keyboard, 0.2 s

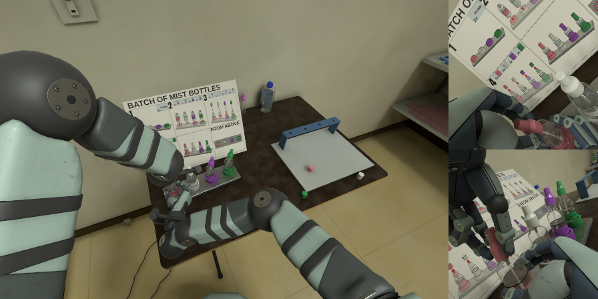R -181 605 363, -64 24 73, 75 0 66, 27, tips 13 19 104, 19 58 105, 5 59 105, -8 36 47. L -183 555 362, -1 100 0, 51 1 -86, 14, tips 13 -25 104, 19 -53 105, 4 -51 104, -8 -36 47. Base. Head 0 48. Camera 661, 0 74 67, 100 0 0

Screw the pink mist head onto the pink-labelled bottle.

R> x15 L> f1 e22 j1 x14
